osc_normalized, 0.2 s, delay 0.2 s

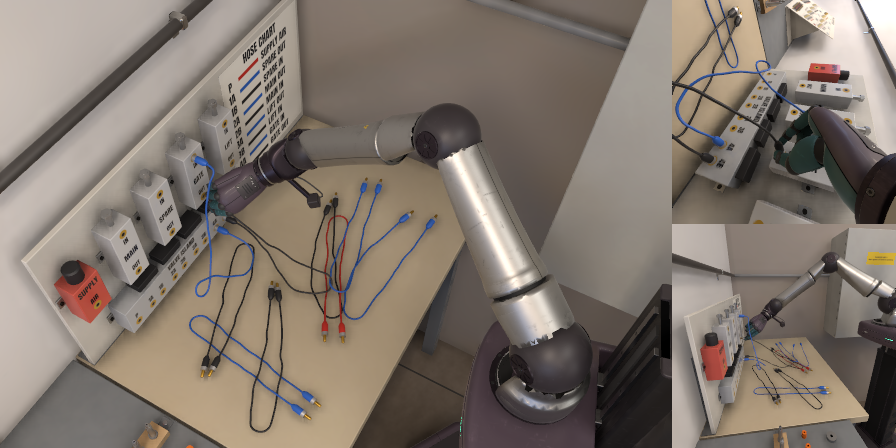R 711 -258 192, 72 -25 -64, 33 95 0, 2, tips 15 35 124, 16 59 126, 7 45 64, -10 43 57, -22 41 52. Base. Camera 245 507 1280, 16 -57 -80, -96 -27 0

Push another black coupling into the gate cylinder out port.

[0.000, 0.000, 0.000, 0.000, 0.000, 0.000, 1.00, 0.000, 0.000, 0.000, 0.000, 0.000, 0.000, 0.000, 0.000, 0.000, 0.000, 0.000, 0.000, 0.000, 0.000, 0.000, 0.000, 0.000, 0.000]
